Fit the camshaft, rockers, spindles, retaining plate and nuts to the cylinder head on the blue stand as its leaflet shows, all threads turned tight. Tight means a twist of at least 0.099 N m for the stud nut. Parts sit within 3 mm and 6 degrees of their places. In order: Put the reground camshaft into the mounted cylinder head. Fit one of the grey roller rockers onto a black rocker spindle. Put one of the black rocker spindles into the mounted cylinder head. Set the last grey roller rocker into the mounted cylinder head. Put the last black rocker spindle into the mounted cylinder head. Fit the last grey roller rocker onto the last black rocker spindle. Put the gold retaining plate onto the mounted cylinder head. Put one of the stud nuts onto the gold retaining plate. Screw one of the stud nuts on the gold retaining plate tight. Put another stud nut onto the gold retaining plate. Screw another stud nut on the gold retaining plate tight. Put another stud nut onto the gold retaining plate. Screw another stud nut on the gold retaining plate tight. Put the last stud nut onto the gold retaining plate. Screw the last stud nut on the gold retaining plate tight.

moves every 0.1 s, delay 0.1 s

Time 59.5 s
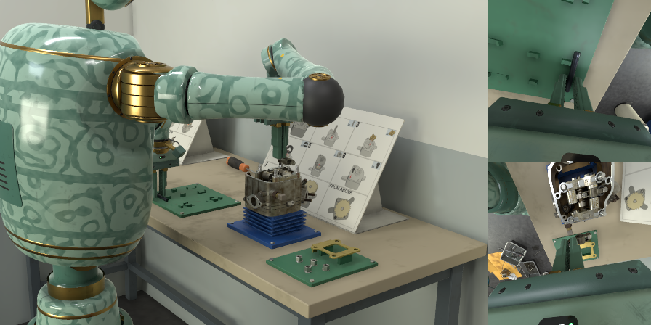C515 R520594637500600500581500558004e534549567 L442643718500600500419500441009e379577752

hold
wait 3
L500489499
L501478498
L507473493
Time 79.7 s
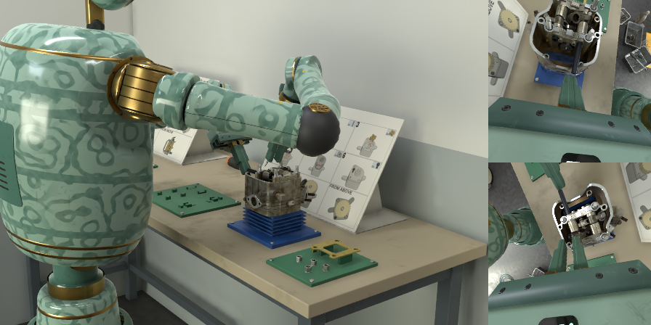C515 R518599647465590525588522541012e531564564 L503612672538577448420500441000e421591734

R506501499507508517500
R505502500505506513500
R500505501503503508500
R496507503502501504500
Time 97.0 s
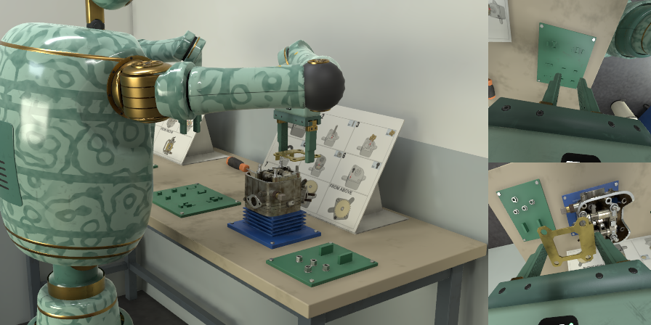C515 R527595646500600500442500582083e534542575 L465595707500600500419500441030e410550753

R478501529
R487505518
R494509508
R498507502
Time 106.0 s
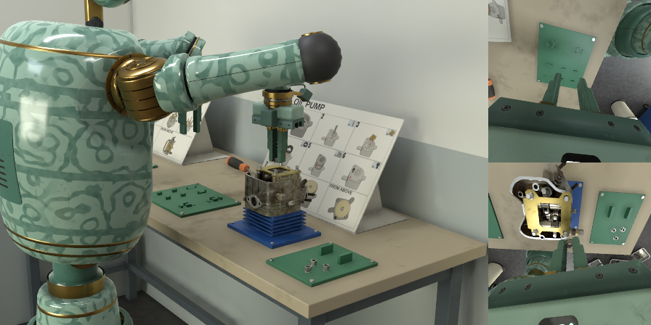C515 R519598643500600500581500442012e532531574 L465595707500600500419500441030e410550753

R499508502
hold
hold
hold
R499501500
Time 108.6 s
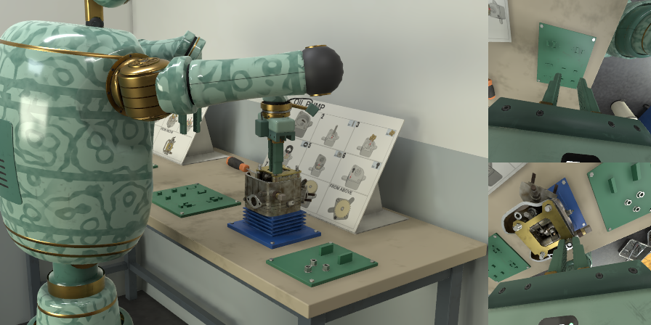C515 R519605644500600500515500401012e534538575 L465595707500600500419500441030e410550753

R499499499501552500500
R499499499501552501500
R499500499501553501500
R499500499500552500500
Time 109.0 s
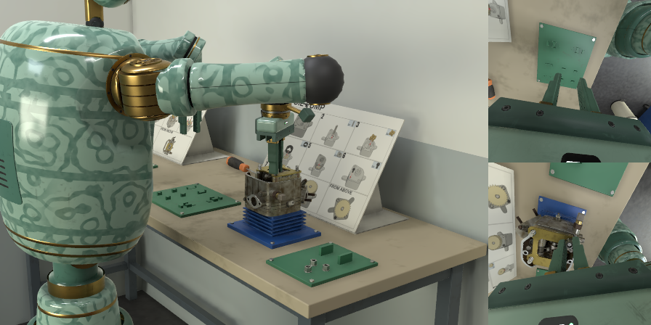C515 R519605644500600500440500420012e534542574 L465595707500600500419500441030e410550753

R498500499500553500500
R498500499501553500500
R498500499501552500500
R498500499500551501500
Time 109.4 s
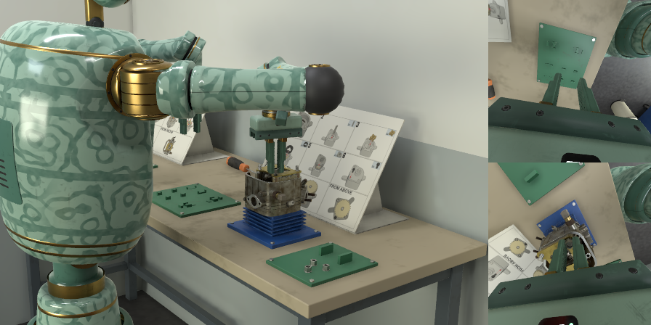C515 R519605644501600500401501488012e534547574 L465595707500600500419500441030e410550753

R498500499500552501500
R498500499500552500500
R498500499500551500500
R498500499501552501500
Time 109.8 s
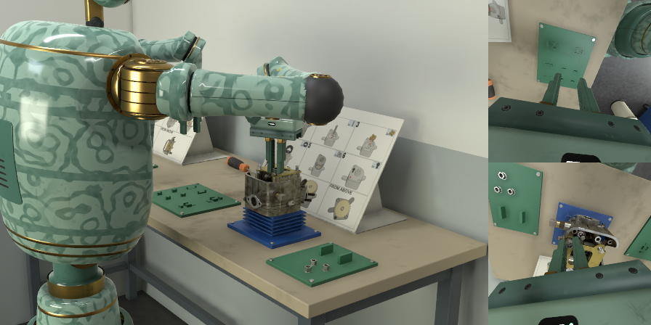C515 R519605644501600499422501562012e534551574 L465595707500600500419500441030e410550753

R498500499501552501500
R498500499500552501500
R498500499500553500500
R498500499500552500500
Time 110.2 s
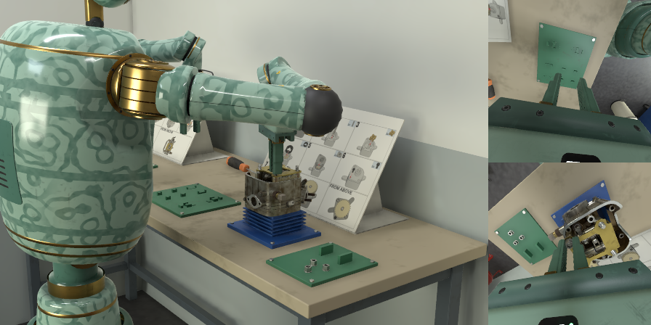C515 R519605644500600500489500599012e533556574 L465595707500600500419500441030e410550753

R498500499500552501500
R498500499501552501500
R498500499501552501500
R498500499500553501500
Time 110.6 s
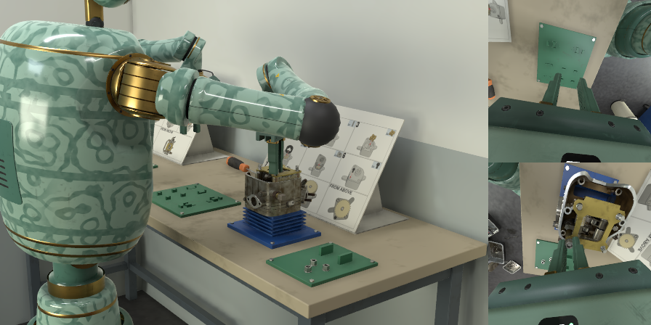C515 R519605644501600500571500570012e533562574 L465595707500600500419500441030e410550753

R498500499500552501500e498508502
R498500499500552501500
R498500499500551501500
R498500499500541501500
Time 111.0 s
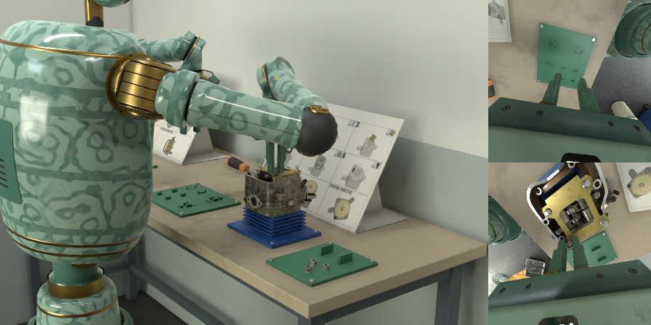C515 R519605644501600500600499508012e532566575 L465595707500600500419500441030e410550753

R498500499500529501500
R498500499500515500500
R498500499500505500500
hold
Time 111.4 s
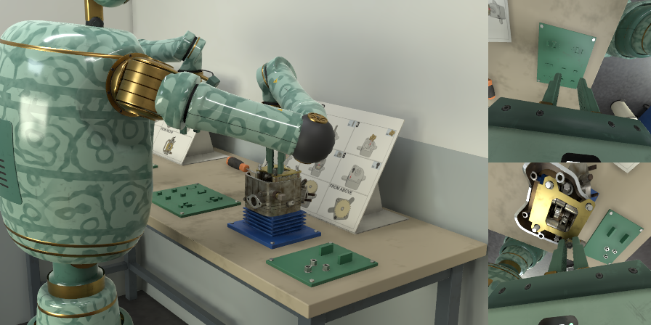C515 R519605644501600499596499472012e531568576 L465595707500600500419500441030e410550753

hold
R499499499500500500500
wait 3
R499499500500499500510
R499499500500499500509
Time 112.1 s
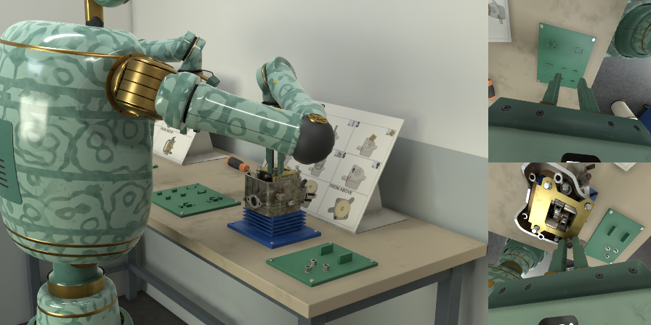C515 R519605644501600499596499471012e531568576 L465595706500600500419500441030e410550753

hold
hold
R500500499500496500500
R499500499500485500500
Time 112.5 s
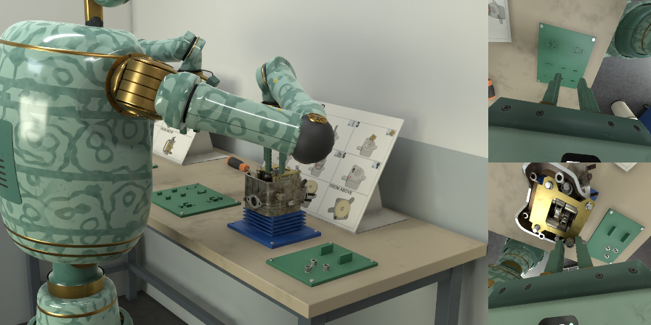C515 R519605644501600499596499473021e531568576 L465595706500600500419500441030e410550753

R499500500500473500500
R499499500500460500500
R499499500500451500500
R499499500500447500500
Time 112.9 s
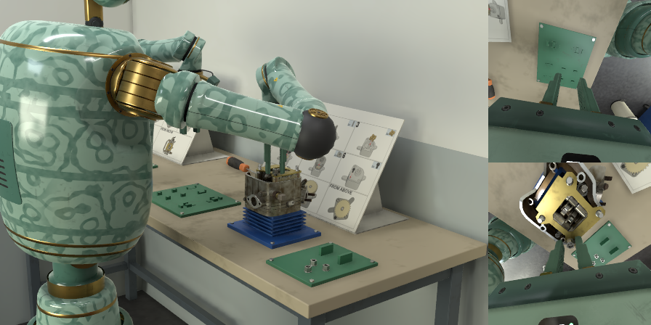C515 R518605644500600500598500521021e532564575 L465595706500600500419500441030e410550753

R500499499500447500500
R500500499500448500500
R500500500500448500500
R500499500500447499500
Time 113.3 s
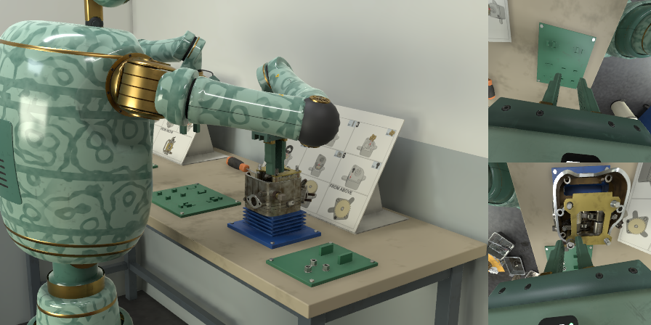C515 R518605644500600500553500585021e533558574 L465595706500600500419500441030e410550753

R500499500500448499500
R499499500500447500500
R500499499500448500500
R500499499500448499500
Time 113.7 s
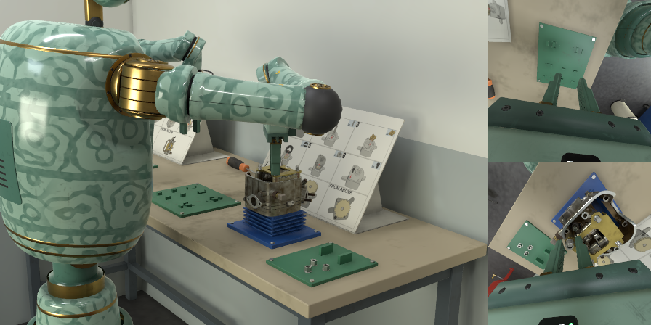C515 R518605644500600500475500597021e534552574 L465595706500600500419500441030e410550753

R500499500499447499500
R499500500499448500500
R500500500500448500500
R500499499500448500500
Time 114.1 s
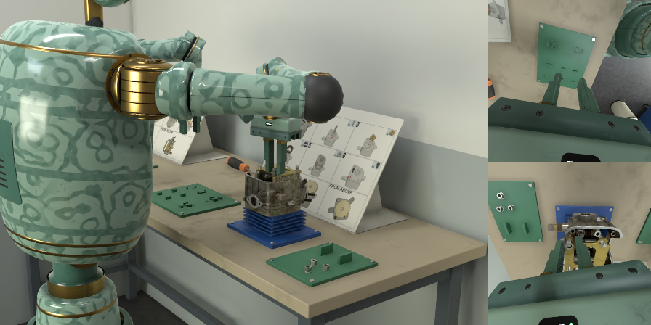C515 R518605644500600499413500549021e534547574 L465595707500600500419500441030e410550753

R499499499500448500500
R499499500500448500500
R500499500499448500500
R500500500499448500500
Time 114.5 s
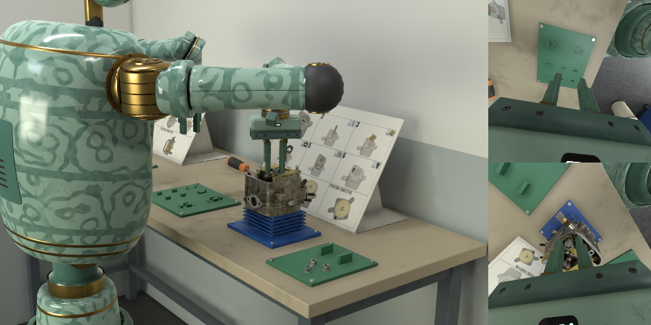C515 R518605644500600500404500471021e534542574 L465595706500600500419500441030e410550753

R500500500500448500500
R500499499500448500500
R500499499500448500500
R499499500499447500500
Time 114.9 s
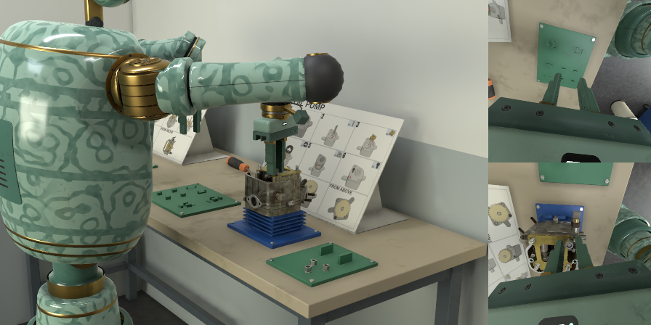C515 R519605644500600500464500407021e534538574 L465595706500600500419500441030e410550753

R499500500499452500500
R500499500500462500500
R500499500500475500500
R499500500500488500500
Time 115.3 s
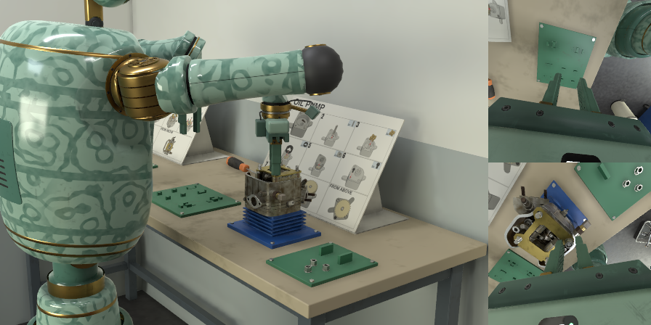C515 R519605644500600500518500402021e533535575 L465595706500600500419500441030e410550753

R499500500
hold
R500499499500501500479
hold
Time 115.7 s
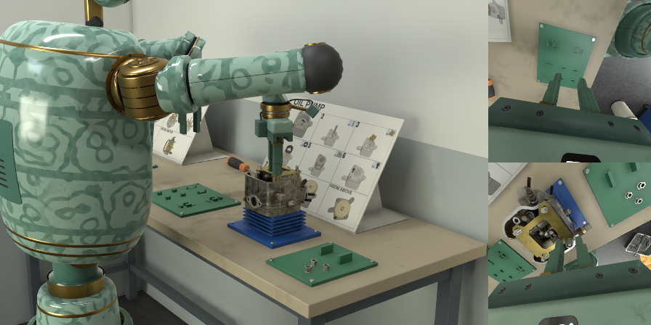C515 R518605644500600500524500403021e533535575 L465595706500600500419500441030e410550753

hold
hold
R500500499500504500500
R500500499500514500500
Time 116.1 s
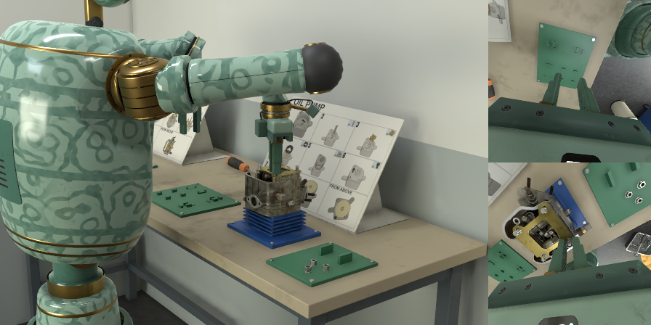C515 R518605644500600500521500402012e533536575 L465595706500600500419500441030e410550753

R500500499500527500500
R500500499500541500500
R500500499500549500500
R500500499500552500500
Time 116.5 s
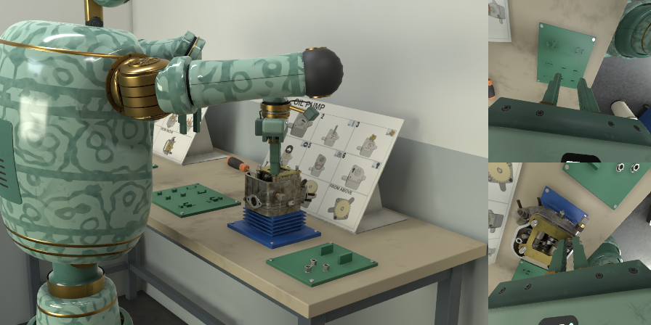C515 R518605644500600500465500406012e534538575 L465595707500600500419500441030e410550753

R499500499500553500500
R499500499501553500500
R499500499501553500500
R499500498500552500500
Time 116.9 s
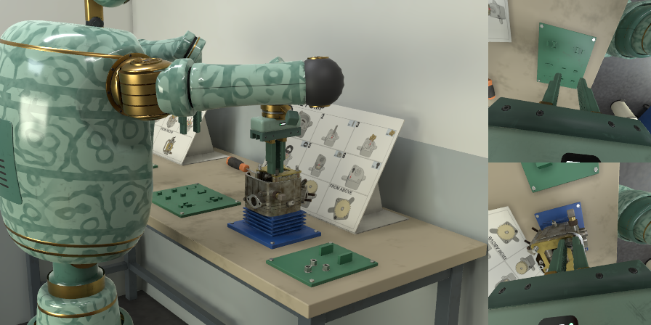C515 R519605644500600500408500460012e534543575 L465595707500600500419500441030e410550753

R499500498500553500500
R499500498501553500500
R498500498501553500500
R498500498500553501500
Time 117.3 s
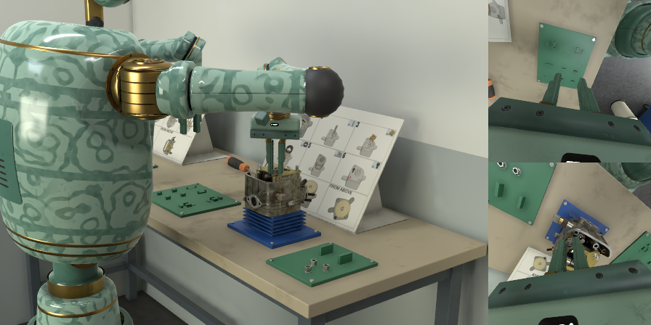C515 R519605644501600500412501547012e534547574 L465595707500600500419500441030e410550753

R498500498500553501500
R498500498500553501500
R497500499500552501500
R497500499500553501500
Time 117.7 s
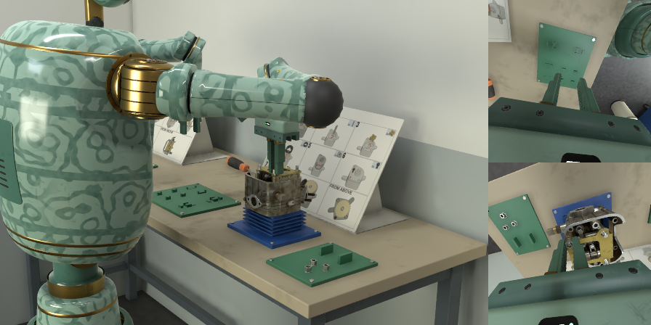C515 R519605644501600500463500593012e534552574 L465595706500600500419500441030e410550753

R497500499500553501500
R497500499500553501500
R497500499501553501500
R497500499501553501500
